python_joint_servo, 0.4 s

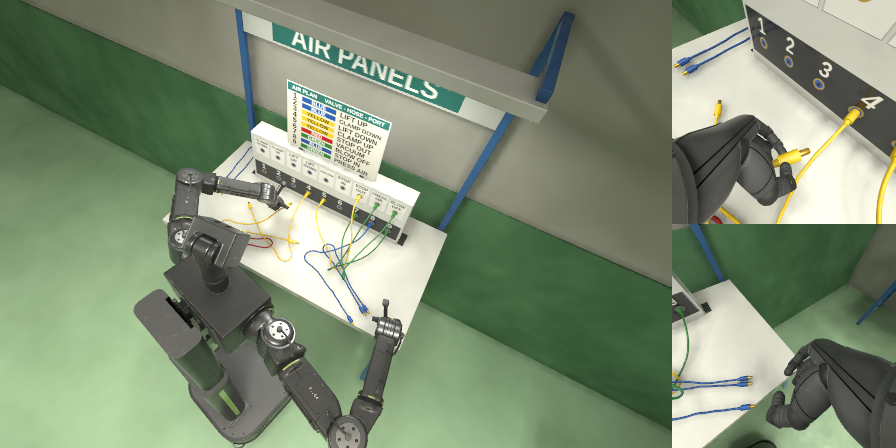R joints 74 105 -72 127 89 -61 85, 392 -376 1048, 10 61 -78, 65 -64 -42, 14, tips 14 21 90, 14 58 91, 5 37 62, -9 34 56, -18 33 50. L joints 78 60 -98 101 55 -60 152, 571 280 898, 44 -52 -73, -15 -84 52, 3, tips 13 -28 90, 15 -49 92, 6 -38 53, -8 -36 47, -18 -35 43. Torso joints 740. Base. Camera -119 -470 2212, 49 33 -81, 67 -74 10
right.servo_j([1.298, 1.834, -1.264, 2.224, 1.556, -1.070, 1.482])
right.gripper.move(0.014)
right.move_thumb(0.014, 0.021, 0.090)
right.move_index(0.014, 0.058, 0.091)
right.move_middle(0.005, 0.037, 0.062)
right.move_ring(-0.009, 0.034, 0.056)
right.move_little(-0.018, 0.033, 0.050)
left.servo_j([1.366, 1.039, -1.709, 1.768, 0.964, -1.048, 2.647])
left.gripper.move(0.003)
left.move_thumb(0.013, -0.028, 0.090)
left.move_index(0.015, -0.049, 0.092)
left.move_middle(0.006, -0.038, 0.053)
left.move_ring(-0.008, -0.036, 0.047)
left.move_little(-0.018, -0.035, 0.043)
torso.move(0.740)
base.move(0.000, 0.000, 0.000)

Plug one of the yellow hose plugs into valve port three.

right.servo_j([1.297, 1.834, -1.266, 2.223, 1.555, -1.068, 1.482])
right.move_thumb(0.014, 0.020, 0.091)
right.move_index(0.014, 0.058, 0.092)
right.move_ring(-0.009, 0.034, 0.055)
left.servo_j([1.295, 0.995, -1.666, 1.474, 1.133, -0.915, 2.788])
left.gripper.move(0.000)
left.move_thumb(0.017, -0.050, 0.076)
left.move_index(0.020, -0.029, 0.076)
left.move_ring(-0.008, -0.035, 0.047)
